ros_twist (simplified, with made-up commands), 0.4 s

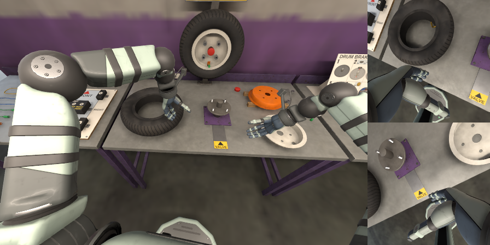R 525 -202 189, -15 93 -35, 27 -30 -92, 81, tips 13 -10 103, 18 89 104, 3 90 105, -11 90 102. L 538 90 213, -9 -66 -75, -23 -72 66, 81, tips 13 10 103, 18 -89 104, 3 -89 105, -11 -90 102. Base. Camera 133 10 638, 64 11 -76, 16 -99 0

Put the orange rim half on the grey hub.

right_twist: {linear: {x: 0.038, y: 0.193, z: 0.010}, angular: {x: -0.77, y: 0.32, z: -0.48}}
right_gripper: {position: 0.081}
right_thumb: {thumb_x: 0.000, thumb_y: 0.000, thumb_z: 0.000}
right_index: {index_x: 0.000, index_y: 0.000, index_z: 0.000}
right_middle: {middle_x: 0.000, middle_y: 0.000, middle_z: 0.000}
right_ring: {ring_x: 0.000, ring_y: 0.000, ring_z: 0.000}
left_twist: {linear: {x: 0.011, y: 0.023, z: -0.043}, angular: {x: -0.19, y: 0.18, z: 0.42}}
left_gripper: {position: 0.081}
left_thumb: {thumb_x: 0.000, thumb_y: 0.000, thumb_z: 0.000}
left_index: {index_x: 0.000, index_y: 0.000, index_z: 0.000}
left_middle: {middle_x: 0.000, middle_y: 0.000, middle_z: 0.000}
left_ring: {ring_x: 0.000, ring_y: 0.000, ring_z: 0.000}
cmd_vel: {linear: {x: 0.000, y: 0.000}, angular: {z: 0.000}}
